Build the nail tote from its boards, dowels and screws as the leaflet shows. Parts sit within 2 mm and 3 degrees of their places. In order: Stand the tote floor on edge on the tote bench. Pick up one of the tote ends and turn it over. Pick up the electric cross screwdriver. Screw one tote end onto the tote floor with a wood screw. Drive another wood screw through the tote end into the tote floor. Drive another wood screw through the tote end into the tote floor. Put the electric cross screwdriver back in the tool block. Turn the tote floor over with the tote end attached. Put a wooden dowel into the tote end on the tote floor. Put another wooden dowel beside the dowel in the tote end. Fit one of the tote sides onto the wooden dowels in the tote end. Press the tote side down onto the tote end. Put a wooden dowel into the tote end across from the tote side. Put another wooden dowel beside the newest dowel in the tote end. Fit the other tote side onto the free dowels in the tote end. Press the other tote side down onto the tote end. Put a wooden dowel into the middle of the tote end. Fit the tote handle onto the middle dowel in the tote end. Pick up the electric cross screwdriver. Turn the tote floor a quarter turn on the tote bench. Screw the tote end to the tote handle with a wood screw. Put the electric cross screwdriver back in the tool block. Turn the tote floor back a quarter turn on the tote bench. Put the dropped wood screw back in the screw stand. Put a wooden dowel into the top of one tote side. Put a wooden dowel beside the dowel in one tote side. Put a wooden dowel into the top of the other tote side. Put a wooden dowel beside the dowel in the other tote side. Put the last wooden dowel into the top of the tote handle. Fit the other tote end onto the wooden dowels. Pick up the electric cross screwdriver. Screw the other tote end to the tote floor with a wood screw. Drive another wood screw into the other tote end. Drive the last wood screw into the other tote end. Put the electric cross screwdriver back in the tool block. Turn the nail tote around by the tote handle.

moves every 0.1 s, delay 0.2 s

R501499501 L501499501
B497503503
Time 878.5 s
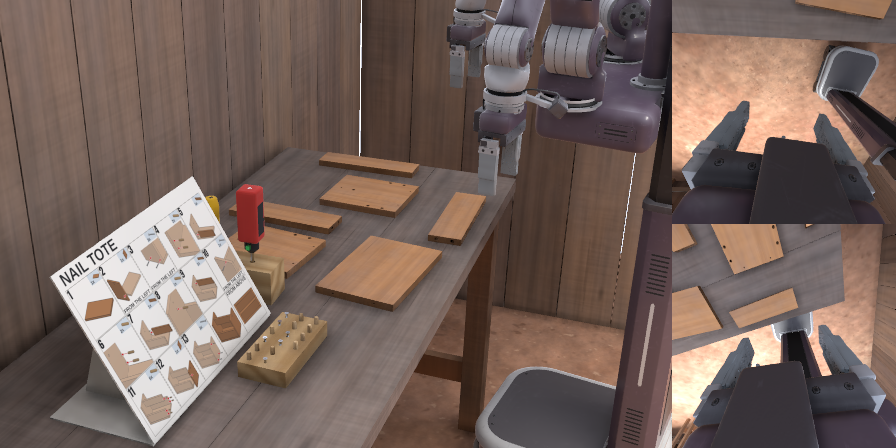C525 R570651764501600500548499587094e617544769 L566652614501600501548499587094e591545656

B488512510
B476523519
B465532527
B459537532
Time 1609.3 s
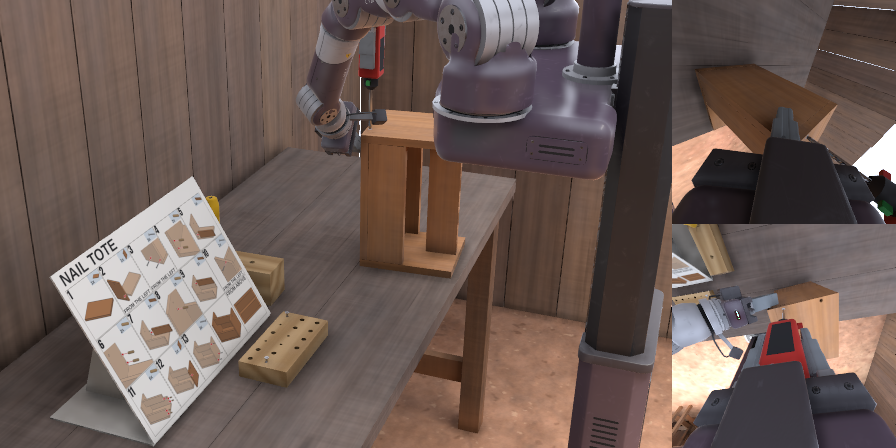C525 R513622691500600500533500594046e543507665 L507666689531564571518423561000e509573612

L500500500
L494494501
L486486502
R501509500 L482477498
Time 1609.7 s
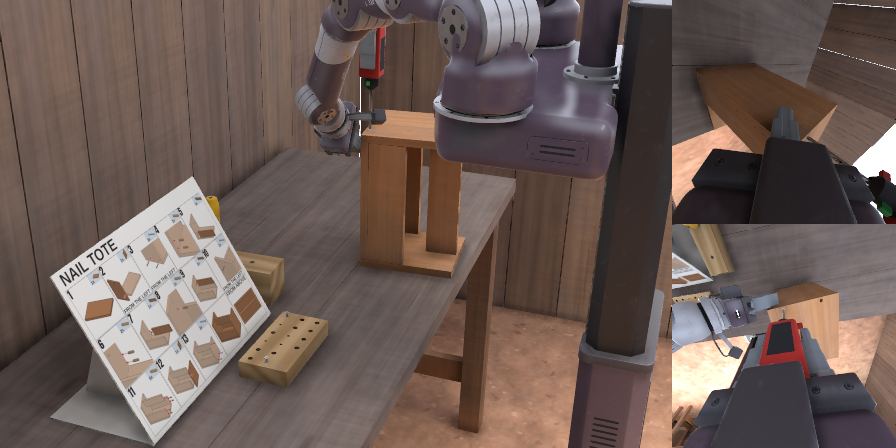C525 R514622691499600500533500594046e543507665 L506665689533564570518423562000e508573612

L483473488
R501506499 L485480471
R501502498e497504501 L488492456e482470486
R498493494 L491502444
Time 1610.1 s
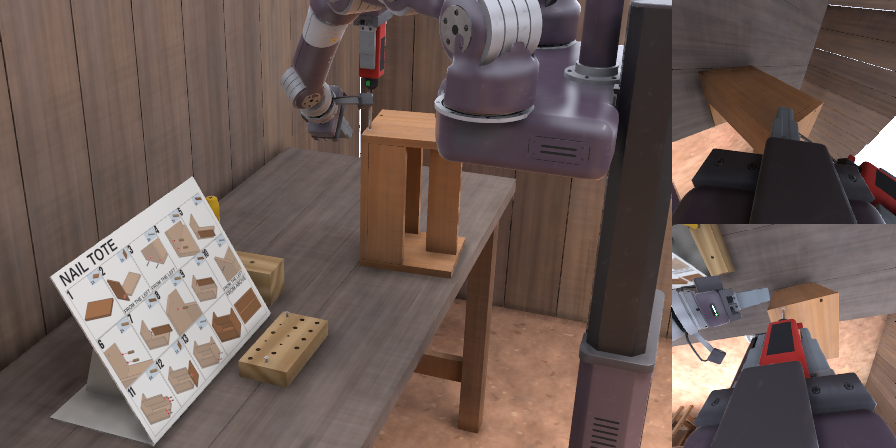C525 R514622692500600500534500594046e543507665 L499656684533564570518423561000e503564608

R493486487 L493507439
R485488473 L494509436
R478497460 L496509434
R474510453 L498509434
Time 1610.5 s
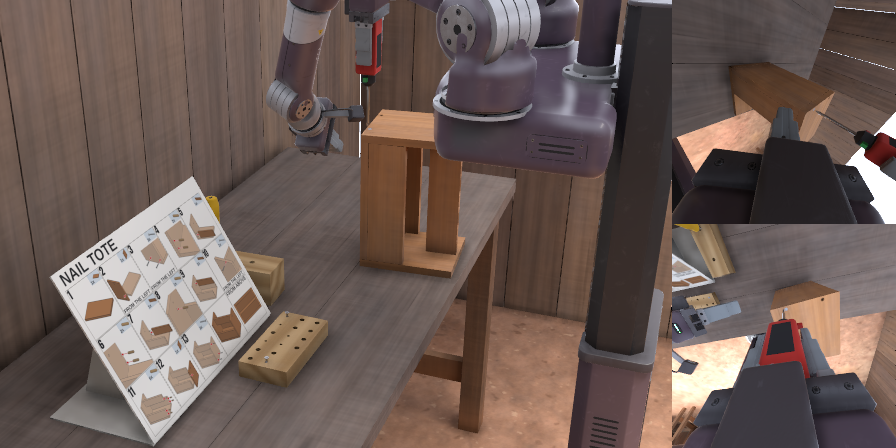C525 R510619687500600501535499594046e543505660 L496658661533563570518423561000e495556600

R472521451 L500510437499500501500
R473529453 L503511439
R475533455499500501500 L506511441
R478536456 L510510442
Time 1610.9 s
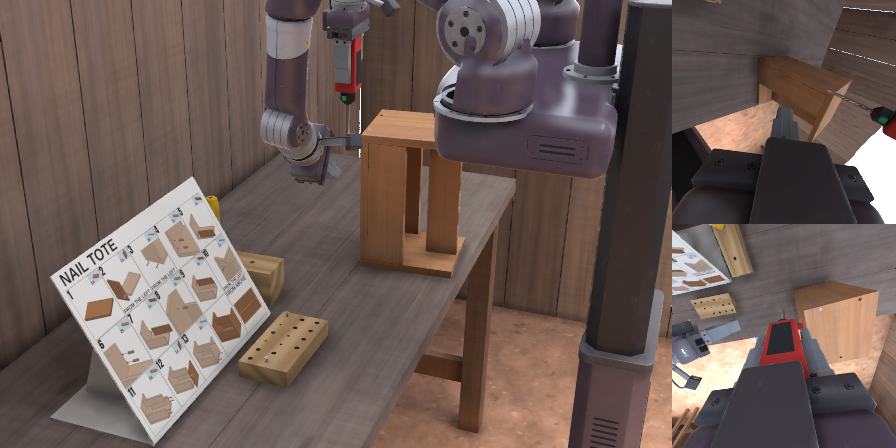C525 R499627667501600501535499594046e532509652 L496661635532564570518423562000e486555587

R479538456 L515510441
R480540457 L520510441
R480542457 L525510441
R480542457 L527510445
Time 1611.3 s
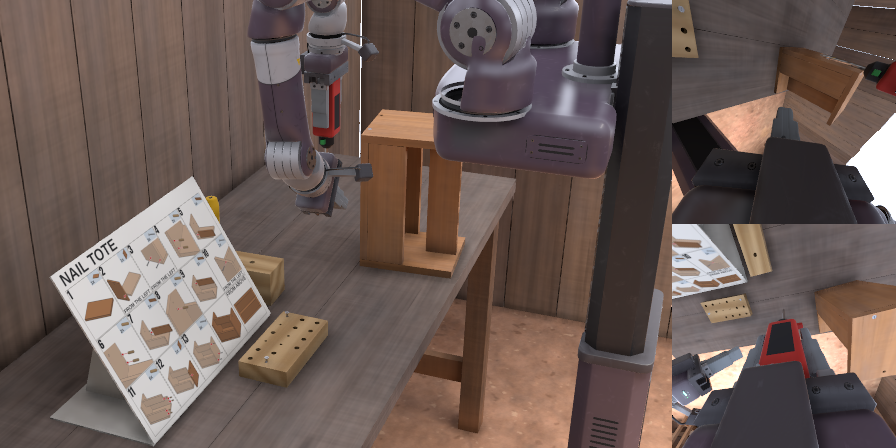C525 R490643650501600501536499593046e518522644 L502665611532563570518423561000e479559572

R480542457 L528509451
R480542457 L524506464e491511465
R481542457 L517503477
R483540461 L510501489
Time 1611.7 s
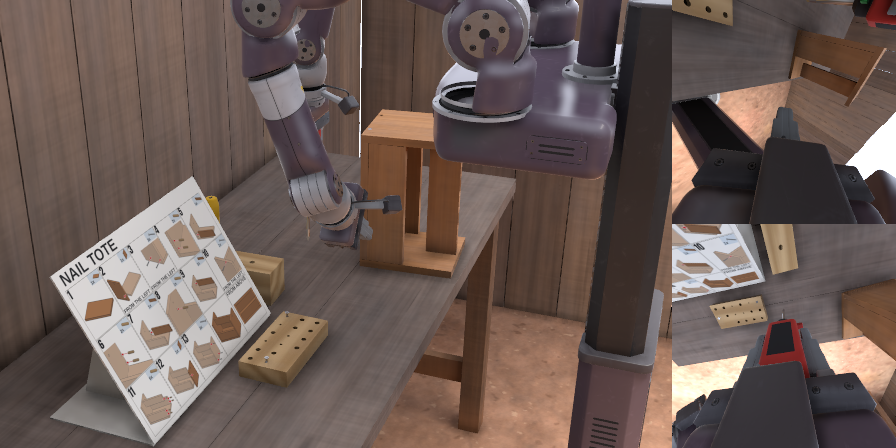C525 R482661632501600501536498593046e508539632 L512668592533563570518423561000e476564553

R485535467
R490530479
R495524489 L502500501
R499516496
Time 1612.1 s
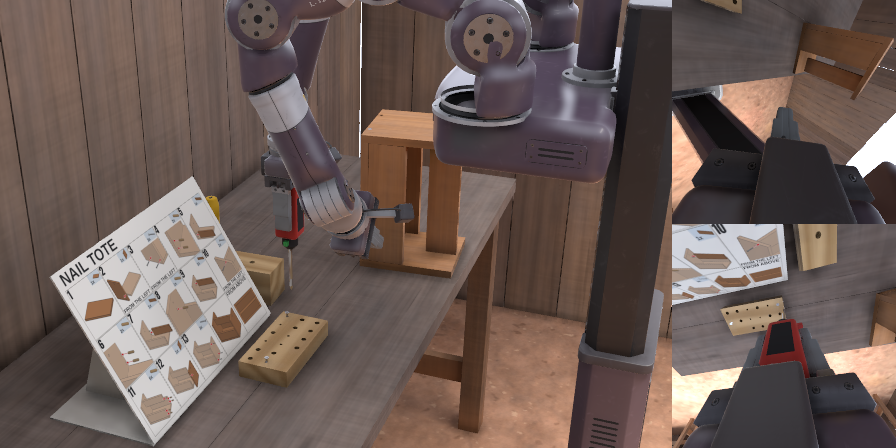C525 R476677618501600501535498593046e504555621 L514668589533563570518423561000e475565550

R500509499
hold
hold
hold
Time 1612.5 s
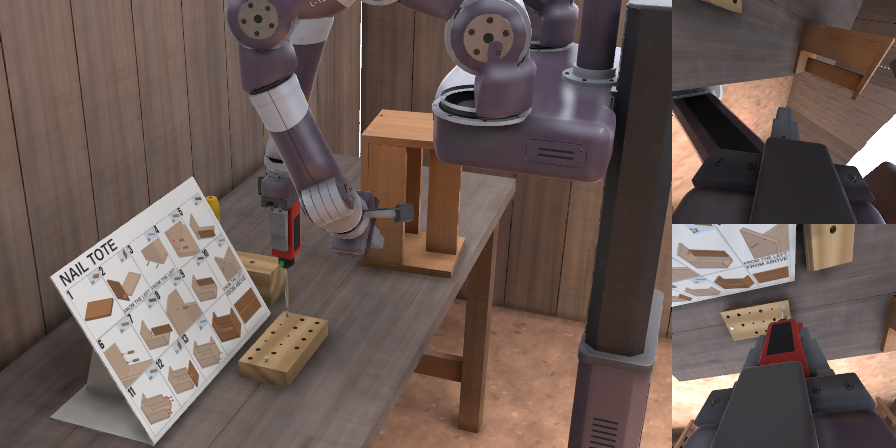C525 R475683617500600501535499594046e503561621 L514668589533563570518423561000e475565550

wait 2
R502499501 L502500501
R502499502
hold
L502499500
R502498500
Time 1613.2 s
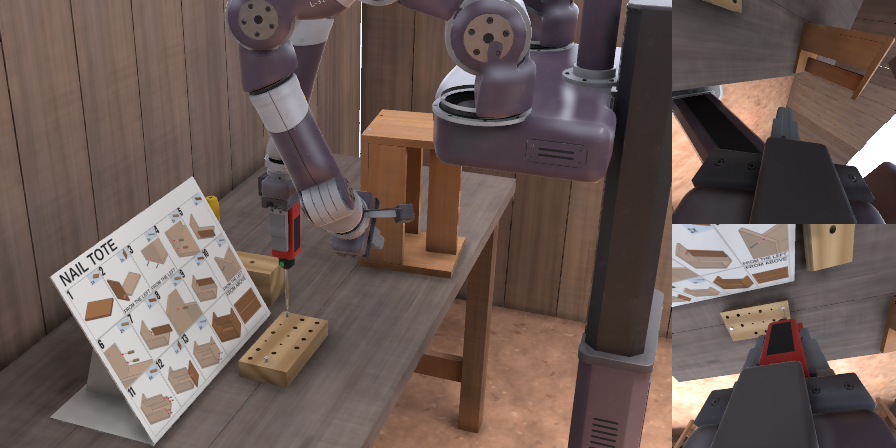C525 R476683617500600501535499594046e503561621 L515668589533563570518423561000e475565550

hold
R502499499500500501500
R501501499
R501503500
R501504500
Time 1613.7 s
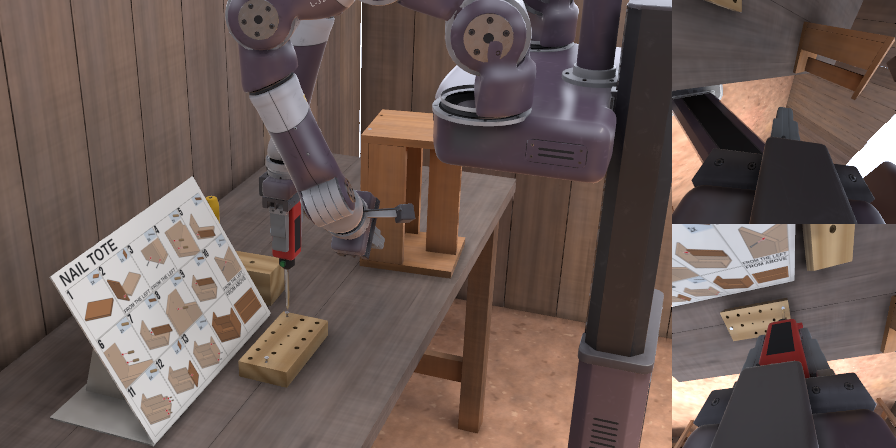C525 R476683617499600501535499593046e503561621 L515668589533563570518423561000e475565550

R501504500
R501504500
hold
hold
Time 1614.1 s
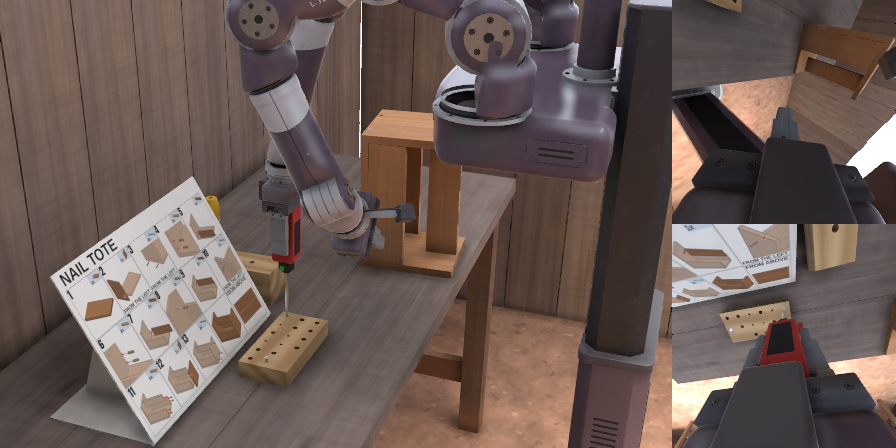C525 R476685617499600501535499594046e503563620 L515668589533563570518423561000e475565550

hold
hold
hold
R503500501499500500500
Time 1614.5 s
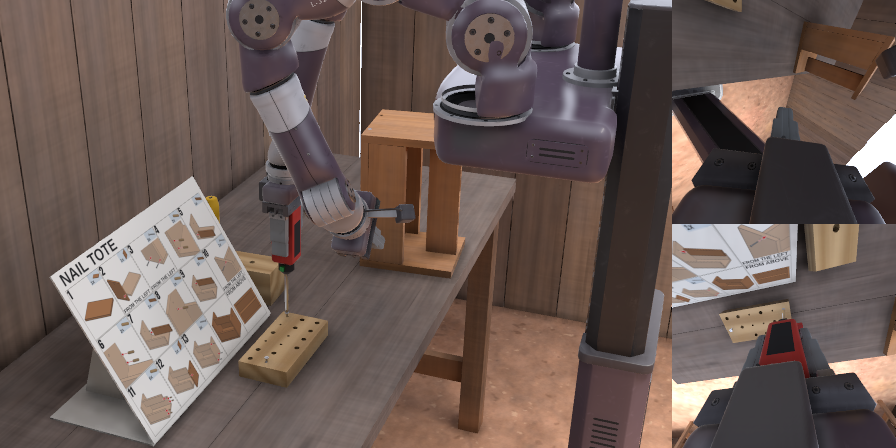C525 R476685617499600501535500594046e503563621 L515668589533563570518423561000e475565550

R503498502
R502494502
R502489501
R501486500
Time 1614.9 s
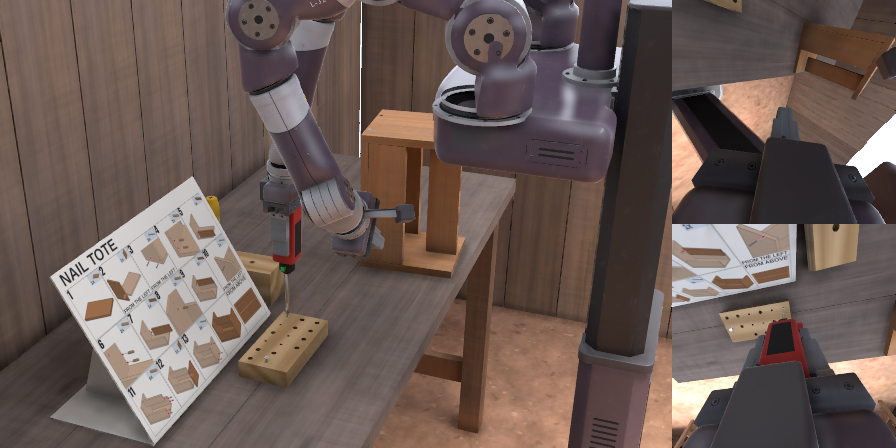C525 R476685617499600500535500594046e503562621 L515668589533563570518423561000e475565550

R502484500
R501479500
R501474501
R501472501
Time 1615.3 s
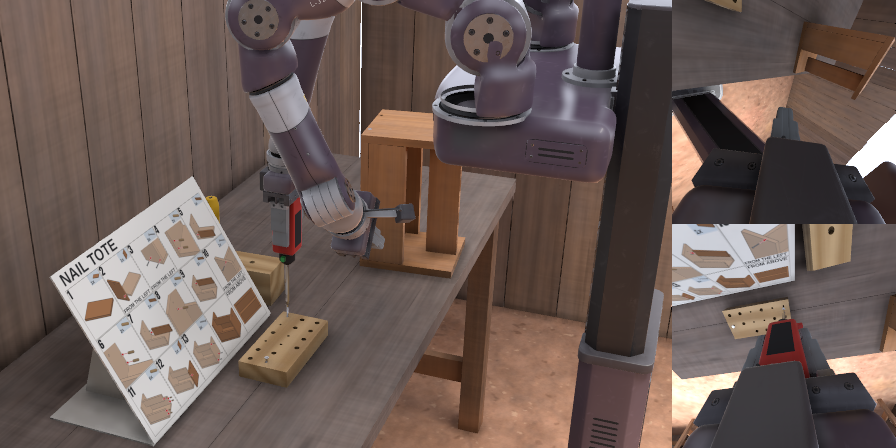C525 R476678617499600500535500594046e504556621 L515668589533563570518423561000e475565550

R501474501
R501483500
hold
hold
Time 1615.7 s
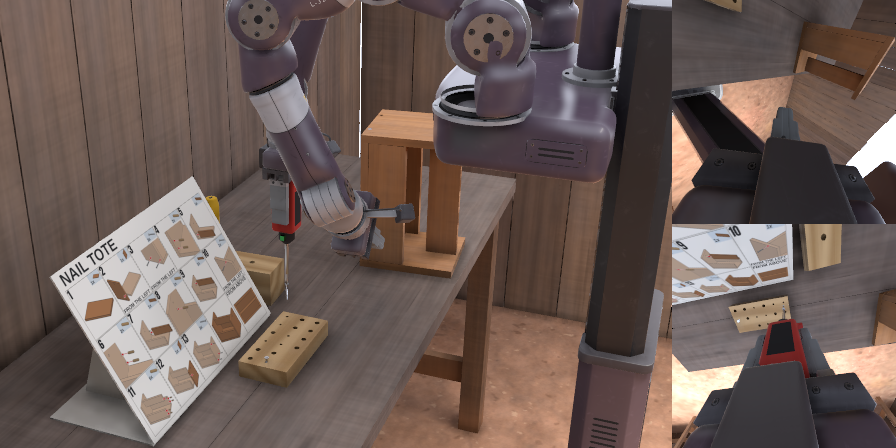C525 R476669617499600500535500594046e506547622 L515668589533563570518423561000e475565550

hold
hold
hold
R505494506
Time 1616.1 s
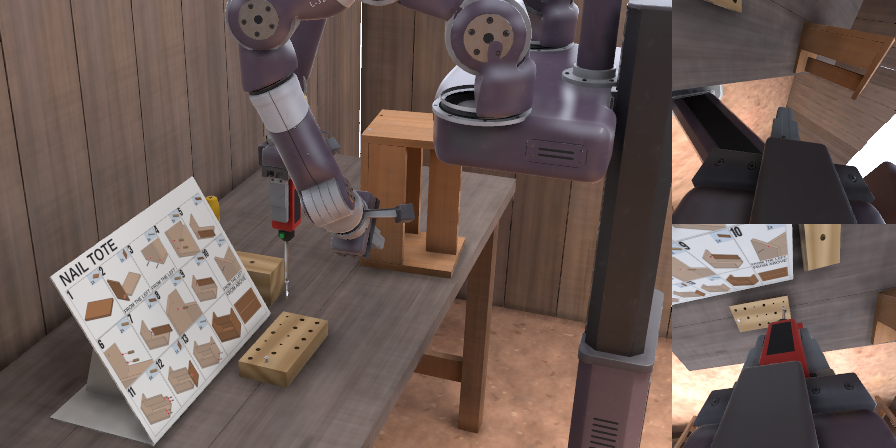C525 R476669617499600500535500594046e506548621 L515668589533563570518423561000e475565550

R508488513
R513480524
R517473534
R520469541
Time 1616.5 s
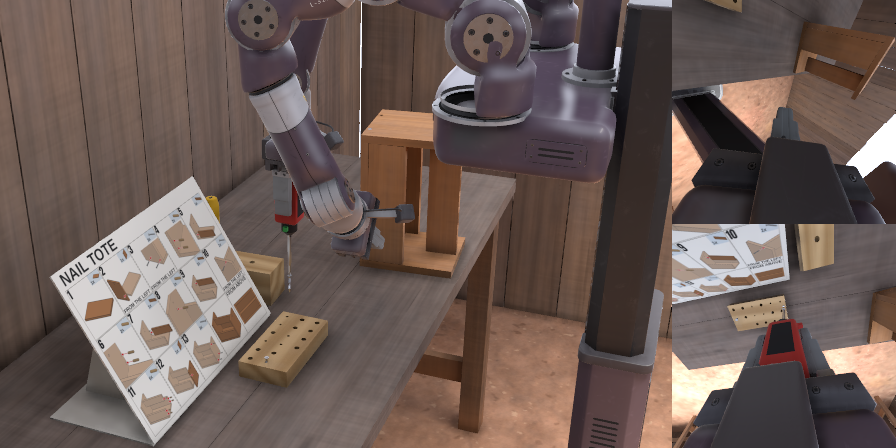C525 R478665622499600500535501594046e507543625 L515668589533563570518423561000e475565550

R521466544
R520465545501500499500
R519465545
R519466545
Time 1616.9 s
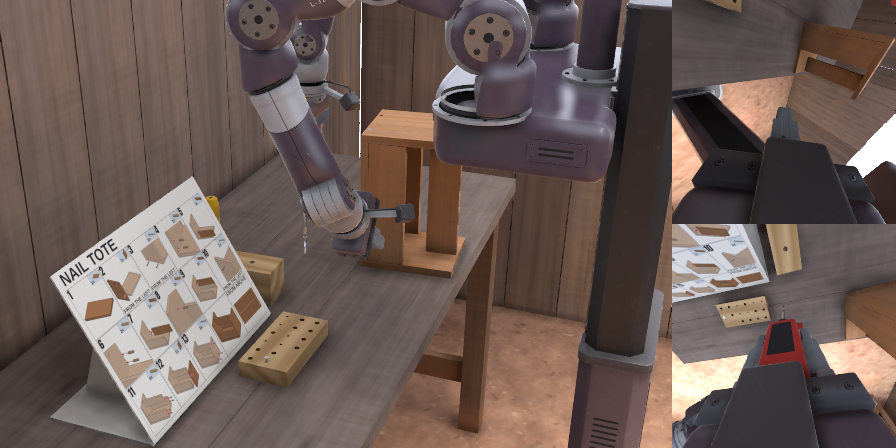C525 R486651640499600499535501594046e514529638 L515668589533563570518423561000e475565550

R519466545
R518466546
R518467546
R518468545
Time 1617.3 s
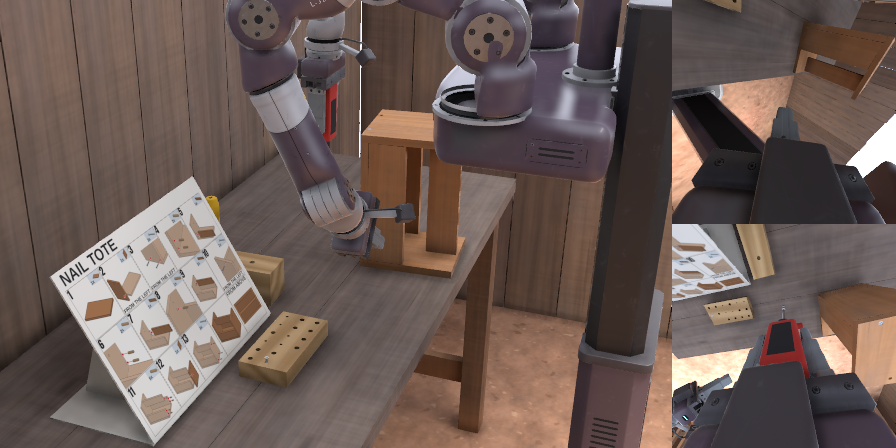C525 R492638659499600500535501594046e524518649 L515668589533563570518423561000e475565550

R519467545
R520467544
R521468544e521483516
R521469543e520485515
